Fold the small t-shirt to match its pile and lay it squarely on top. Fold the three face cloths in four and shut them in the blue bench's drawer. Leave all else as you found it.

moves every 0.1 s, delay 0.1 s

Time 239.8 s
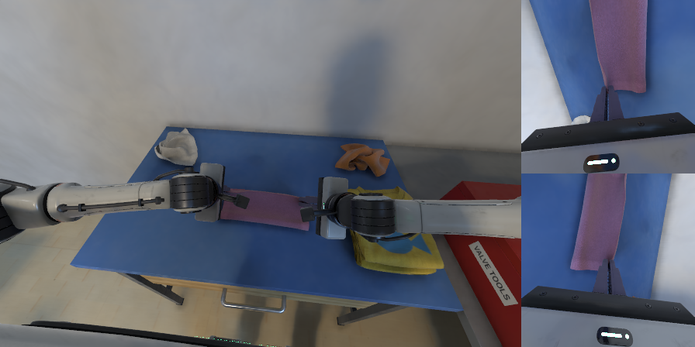C548 R528625332478578559508441581003e612550272 L471626342506581558491558419004e393567288 E506549

R501507507491500501500 L500507505491500501500
R501506503489500501500 L500507502489500501500
R500506500488500501500 L500506500488500501500
R500506500488500501500 L500506500488500502500
R500506499488501501500 L500506500488500502500
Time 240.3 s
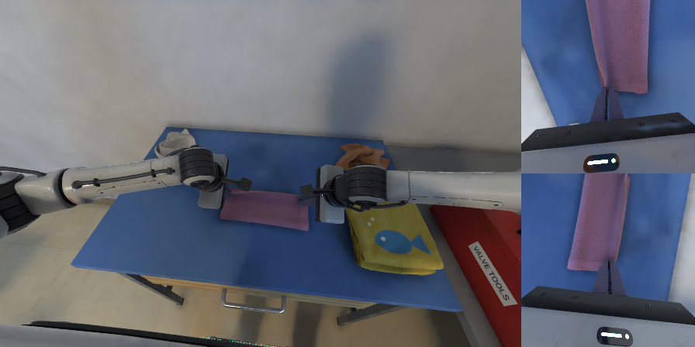C548 R529629334477588542509459591003e609545276 L471630343505591541490541409004e396565291 E506549

R500505499487500501500 L500506499488500501500
R500505500487500501510 L500505500488500501510
R500504501488500501507 L500504501488500501506e513494510
R501503502488500501514 L500502503488499502513
R501503503487500501500 L500502503488500502500
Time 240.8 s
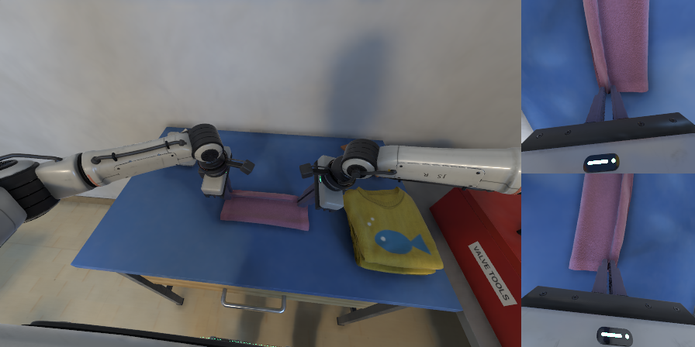C548 R529631335475594522510480597013e605543280 L471632343502598519490520402014e402563296 E506549

R500502504488500501510 L500502504488500501512
R500502504490500501500 L500502504489500501500
R500502503492500501519 L501502504492500501506
R500501503495500501500 L501501504496500500500
R500500503 L500500503499500500500
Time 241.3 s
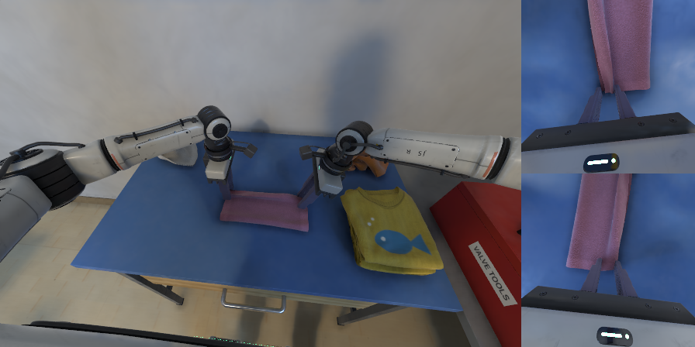C548 R529632336473596503510499600029e599545284 L471633345500600500490500401030e411562300 E506549

R500500503 L500500503
hold
hold
hold
L501500506
L501499512
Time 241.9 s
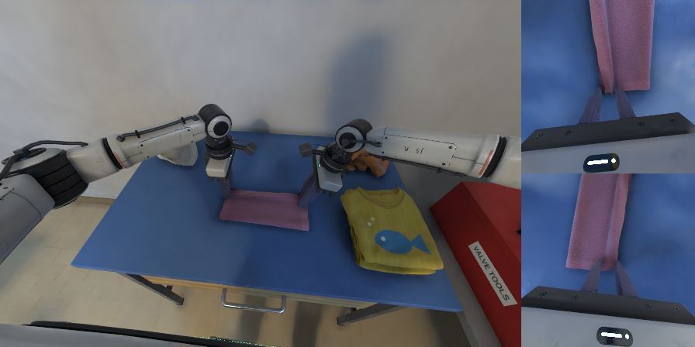C548 R529632337472596503510500599030e598545285 L472633346500600500490500401030e412561301 E506549

R500499501 L502497514
R500496501 L503495512500500500503
R501491502500501500500 L504490509500498500500
R502486503500502500503 L505487507501496500506
R503483505500502500500 L505485504501495500500
